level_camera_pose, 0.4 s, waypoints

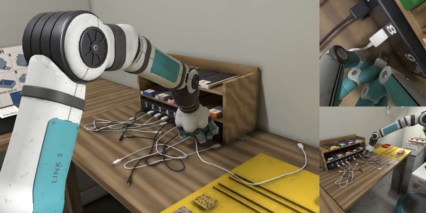R 90 443 897, 19 89 42, 66 20 -72, 13, tips 0 -12 133, -20 7 91, 9 16 132, 14 0 116, 11 -10 115. Base. Camera 459, -2 34 94, 100 7 0
R523611474519589542566520428013t500500500i500500500m500500500r500500500l500500500 B500500500

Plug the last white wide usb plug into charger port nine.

R516609458527589537552519417000t500507494i500500503m497493495r499494495l502505495
